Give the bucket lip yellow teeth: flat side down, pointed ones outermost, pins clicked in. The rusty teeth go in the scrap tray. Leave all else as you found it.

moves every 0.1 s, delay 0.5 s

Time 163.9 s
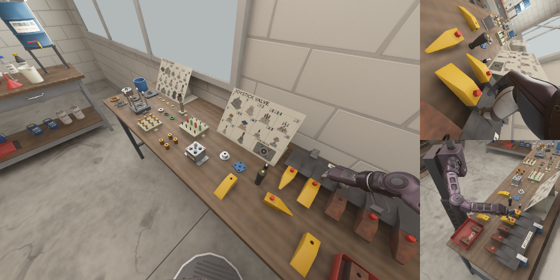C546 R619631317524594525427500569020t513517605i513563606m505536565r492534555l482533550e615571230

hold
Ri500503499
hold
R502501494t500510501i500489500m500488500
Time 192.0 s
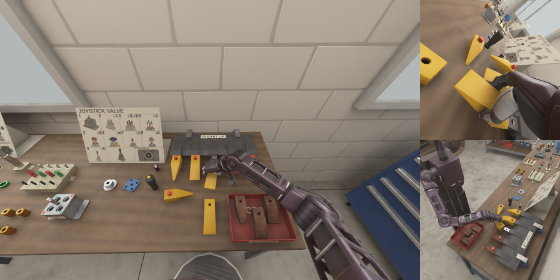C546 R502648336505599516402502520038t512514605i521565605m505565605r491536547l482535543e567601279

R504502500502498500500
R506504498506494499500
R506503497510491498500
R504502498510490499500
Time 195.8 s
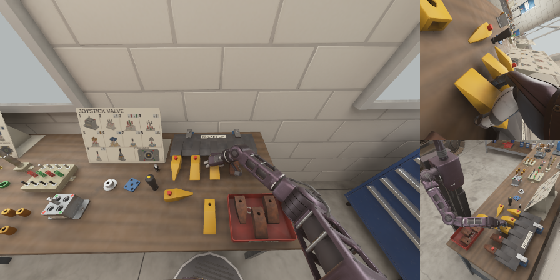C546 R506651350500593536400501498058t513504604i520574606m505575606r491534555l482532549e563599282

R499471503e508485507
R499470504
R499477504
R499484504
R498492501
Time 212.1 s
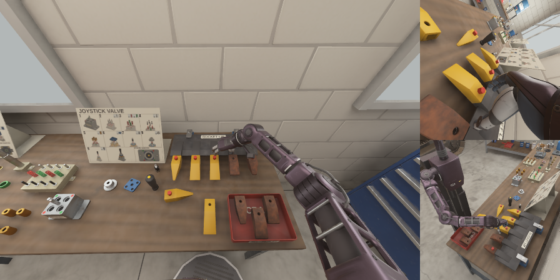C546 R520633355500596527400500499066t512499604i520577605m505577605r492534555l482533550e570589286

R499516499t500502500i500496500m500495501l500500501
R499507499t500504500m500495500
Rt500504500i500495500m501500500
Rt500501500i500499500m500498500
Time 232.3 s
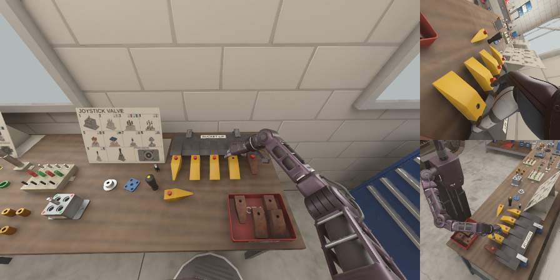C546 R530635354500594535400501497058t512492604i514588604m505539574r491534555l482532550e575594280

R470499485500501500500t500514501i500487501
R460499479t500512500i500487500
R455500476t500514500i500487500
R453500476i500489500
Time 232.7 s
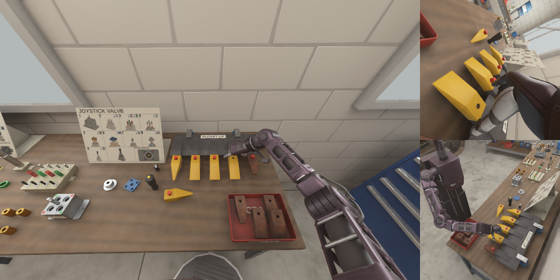C546 R530635354500594535400501497061t512490603i513589604m505537564r491534555l482532550e575594280

R452500476499501501500t501503500i501496500
R453500476t501516496i502483496m500500498r500500498l500501499
R453500476t500502499i500494499m499500500r500501500l500501500
R453500476t501517495i502482495m500500499r500500499l500501499
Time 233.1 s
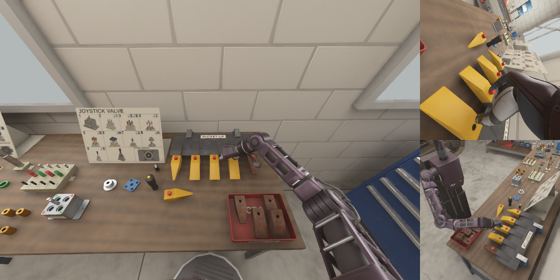C546 R516635347500594535400501498030t512511605i512570605m505537562r491534555l482532550e573598278

R453500475500501500500t499494502i499505502m500500501r500500501l500500501
R453500475
R454499476
R454500476
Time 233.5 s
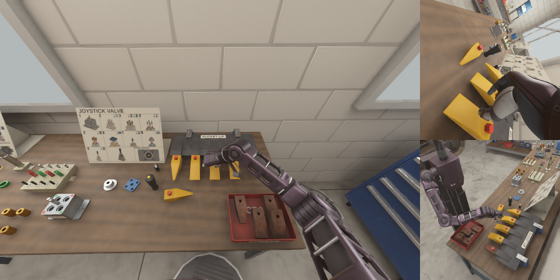C546 R496635337500594534400500499009t513525603i514555604m505537561r491534554l482533549e565602279

R455503477e471501504
R458508479500501501500i500501500e476493509
R468514484e484491509
R482520490e492494506
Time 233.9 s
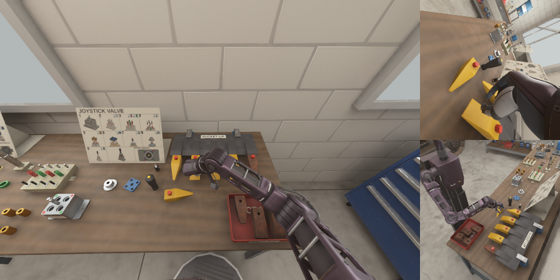C546 R476635326500594534400500500013t512522604i513557605m505537562r492534555l482533550e553606280

R493517496e497497503
R499508498
hold
R500500500
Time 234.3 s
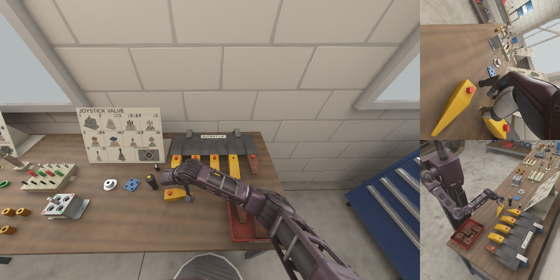C546 R460637318500594534400500500016t512520605i513559605m505537562r492534555l482533550e544605282

hold
hold
hold
hold
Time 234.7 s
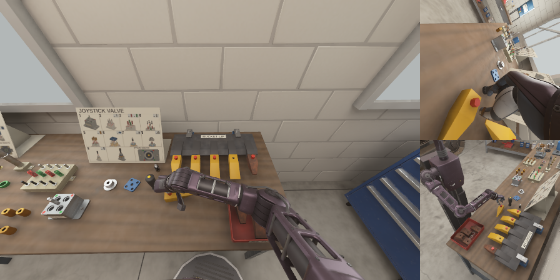C546 R455643315500594534400500500016t512519605i513559605m505537562r492534555l482533550e541604283

R501500500
hold
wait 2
R500509499
R501517498t501507500i500495500
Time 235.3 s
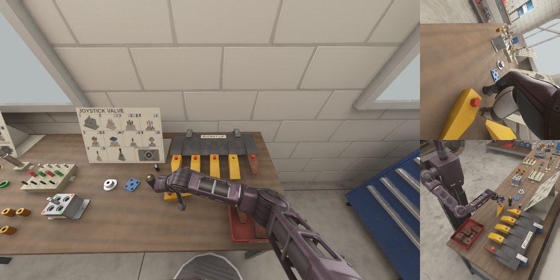C546 R455643315500594534400500500016t512519605i513559605m505537562r492534555l482533550e542604283

R501518498
R500514499t500506500i500495500
R499508499t500506500i500495500
Rt500505500i500495500
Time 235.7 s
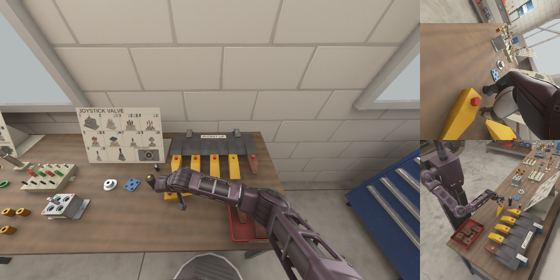C546 R455644316500594534400499500016t512519605i513559605m505537562r492534555l482533550e542604283

Rt501502499i500497499
Rt502506498i501494498
R500501500t502511496i502490496m500500497r500500498l501500498
Rt502514495i502488496
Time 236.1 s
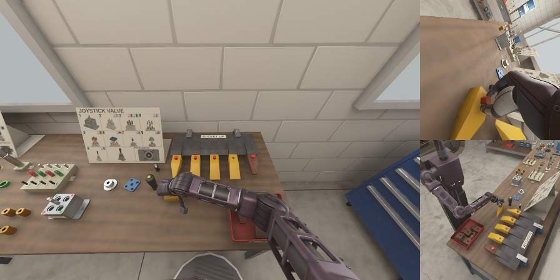C546 R455650315500594534400499500007t512526605i513554606m505537562r492534555l482533550e541607281

Rr500500497
Rt502511497i502490497m500500497l501500498
Rt501507498i501494498r500500498
Rt501506499m500500497r500500498l500500498
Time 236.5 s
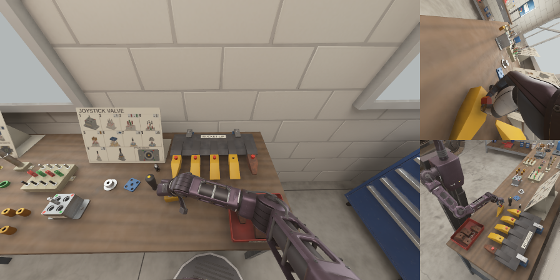C546 R455651315500594534400499500005t512527605i513552605m505537562r492534555l482533550e541607281

R500498500t501508498i500493498m500500497r500500498l500500498
R499487500t501507499i500494499r500500498
R499472500t501505499i501495499m500500499r500501499l500501499
R502458501m500500501l500501500e507474520
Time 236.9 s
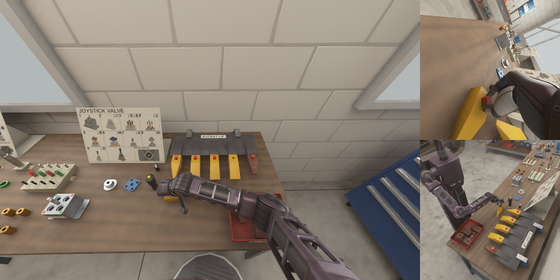C546 R455651315500594534400499500005t512527604i513552605m505537558r492534552l483533547e542607281

R507450504e512464525
R519455510t501506498i501494498e520465521
R531465517t501507498i501493498
R541479524t501508498i501492498m500500499r500501499
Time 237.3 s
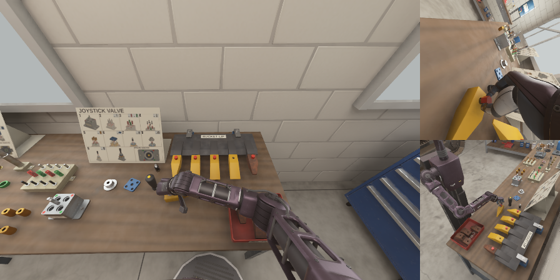C546 R455645315500594534400499500005t512527605i513553606m505537555r492534550l482533545e542605282

R545492526500499500500t501509497l500500499
R547499527t501510497i501491497m500500498r500501498
R547501527m500501498l500501498
R547502528500500499500t500508498i501492498
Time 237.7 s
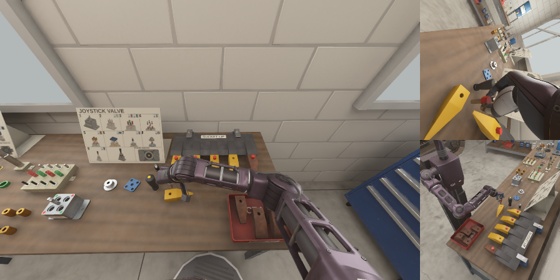C546 R464626320500594534400500501005t513527605i513552605m505537556r492534550l482534545e551591291

R547502527t500505499i501495499m500500501
R547501527t500504499r500500501l500499501
R547501527m500499502r500499502l501499502
R547501527m500500502
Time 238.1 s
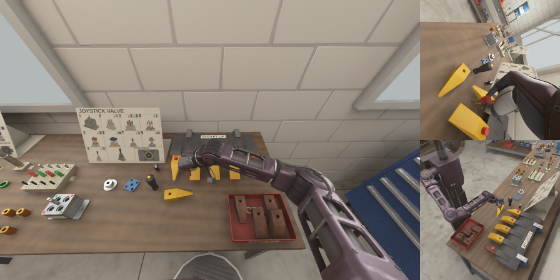C546 R481625330499594534400499500004t513528604i513552605m505537554r492536548l482534544e563587290

R547502527
R546502527
R543503525
R531509518
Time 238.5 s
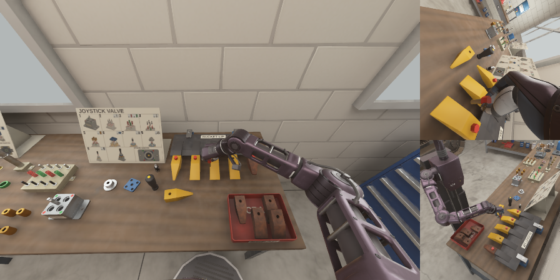C546 R502625342500594534400500500005t512527605i513553606m505537555r492536548l482534544e574584286

R518513510
R506509504
hold
R499500499
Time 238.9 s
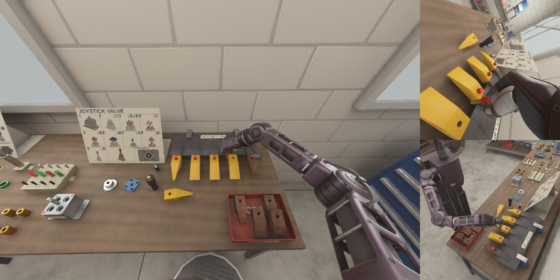C546 R525627355499594534400500500005t512527605i513553606m506537556r492535550l482534545e578582284

hold
R499500499500499500500
R499504499500499502500
R500507499500500503500
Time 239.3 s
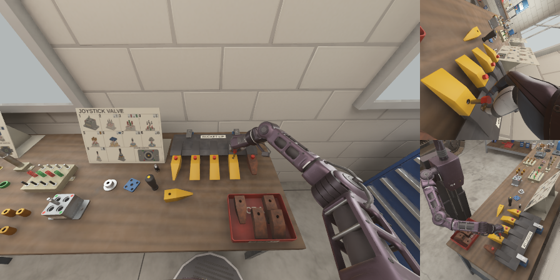C546 R530630358500594534400500499005t512527605i513553606m506537556r492535550l482534545e577583284

R500507499
R499504500
R498502500
R497501500
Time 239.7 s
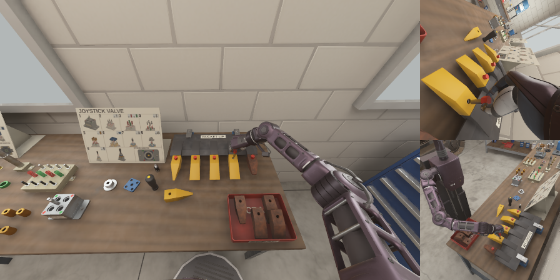C546 R530631358499594534400499499005t512527605i513553606m506537556r492535550l482534545e577583285

R497501499
R498502497
R499504498
R500505500
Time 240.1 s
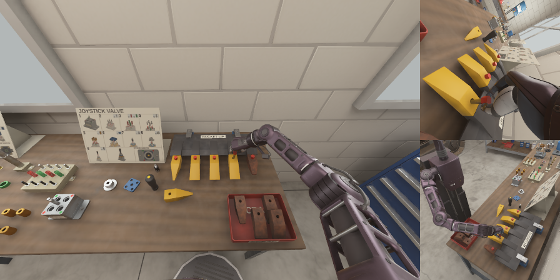C546 R531634358497594534400497499005t512527605i513553606m506537556r492535550l482534545e576585284

R499503500
hold
hold
hold
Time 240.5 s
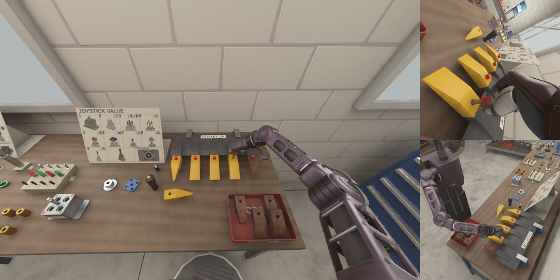C546 R530635358497594534400497499005t512527605i513553606m506537556r492535550l482534545e576586284

hold
hold
hold
R498498499
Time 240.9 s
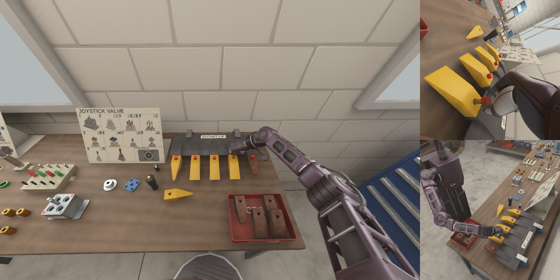C546 R530636358497594534400497499005t512527605i513553606m506537556r492535550l482534545e575587284

hold
hold
hold
R499503499
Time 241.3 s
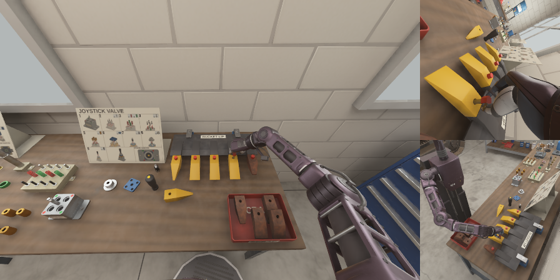C546 R530636358497594534400497499005t512527605i513553606m506537556r492535550l482534545e575587284

R498505499t501504499i500496499r500500501l500500501
Rt500501500i500499500r500500501
R499501499t500499500i500501500r500500499l500500499
Rt500497500i500503500r500500499l500500499
Rt500495500i500505500
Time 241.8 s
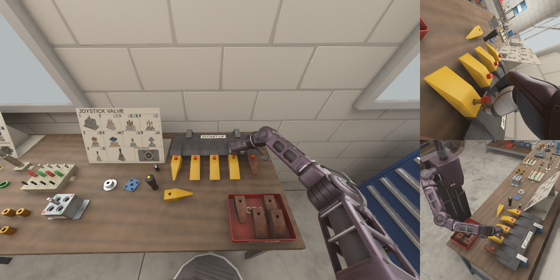C546 R530636358497594534400497499005t512527605i513553606m506537556r492535550l482534545e575587284

Rt501493500i500506500m500499502r500500502l500499502
Rt500495500i499504500m500499503r500498503l500499503
Ri499501500m500500504r500498503
Rm500500504r500499502l500500503
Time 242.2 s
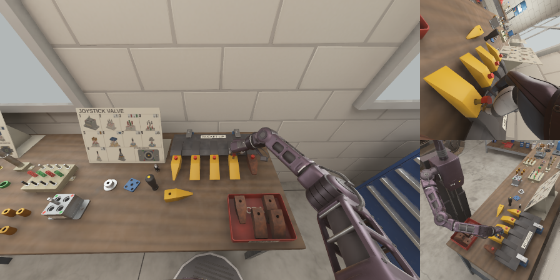C546 R530637358497594534400497499006t512527605i513554606m506537556r492535550l482534546e575587284

Rm500500502r500500502l500500501
R499498499m500500502l500500501
R499492499r500501502l501500501
R499487499
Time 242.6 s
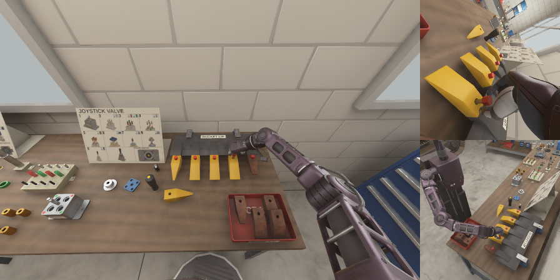C546 R530637358497594534400497499015t513520605i513560606m506537558r492534551l482533547e575587284

R502488500l500500501
R506492500500500499500
R509496499500500498500
R510499498500500498500
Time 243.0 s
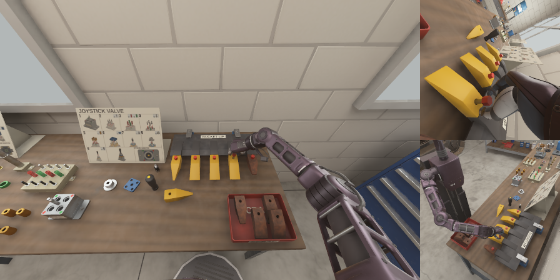C546 R530637358497594534400497499016t512519605i512559606m506536562r492533554l482533549e575587284

R507501499
R502503499500500499500e501498501
R498507499e499500501
R498511499e497504500
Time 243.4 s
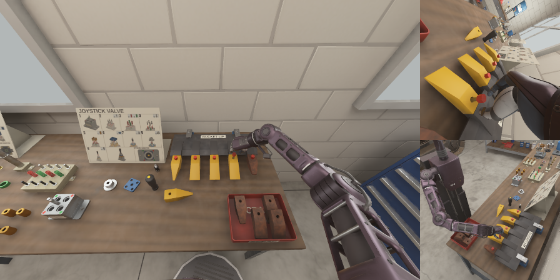C546 R533633358498594534400499499016t512519605i512559606m506537562r492534555l482533550e577585284

R499514499e496506500
R500512500
R501512500i501500500
R500513501
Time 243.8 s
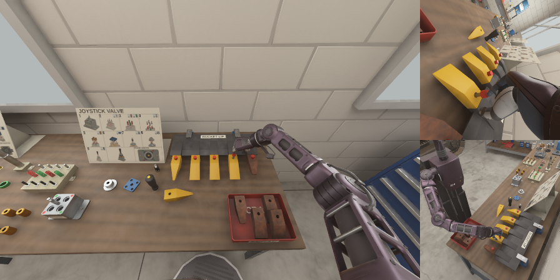C546 R535633358499594534400500499016t512519605i512559606m506537562r492534556l482533550e578584283

R499514500
R499511499i501501500
R500510498
R501509497
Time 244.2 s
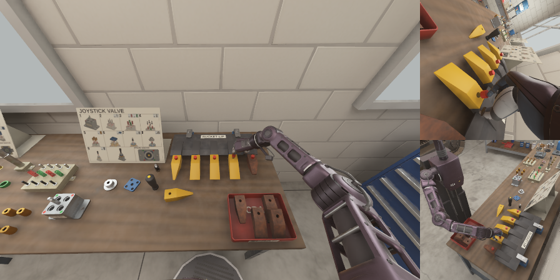C546 R535636359499594535400499499016t512519605i512559605m506537562r492534556l482533550e578585284

R502509499
R502510500
R500510501i502501501
R499511501
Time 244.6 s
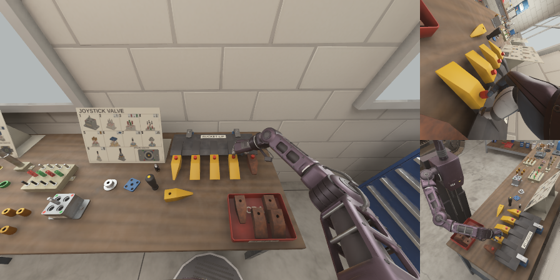C546 R535638358499594535400499499016t512519605i512558605m506537563r492534556l482533550e577587284

hold
R500510499
R500500499
R500489499
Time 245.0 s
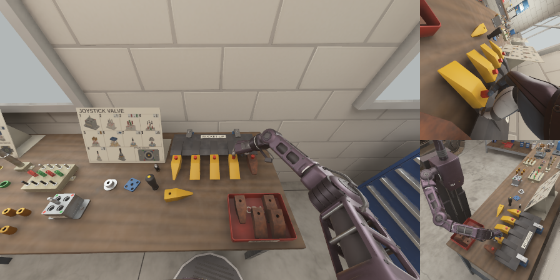C546 R536639359498594535400499499016t512519605i512560605m506537563r492534556l482533550e577587284

R502479499
R504476499i499499500
R503485498
hold
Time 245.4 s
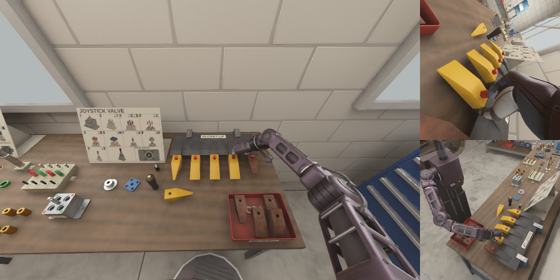C546 R535639359498594535400498499016t512519605i512559605m506537563r492534556l482533550e576587284

R499499500
hold
R500500499
R510502499
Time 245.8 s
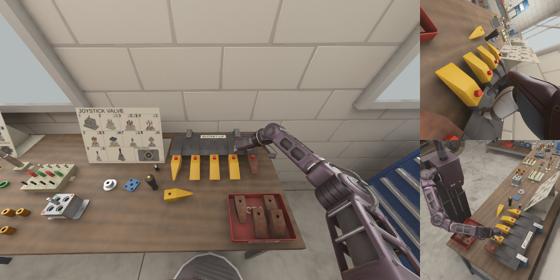C546 R537631358500594534400500499016t512519605i513560606m506537563r492534556l482533550e579584283

R522505500
R533508500
R537510500
R528515499
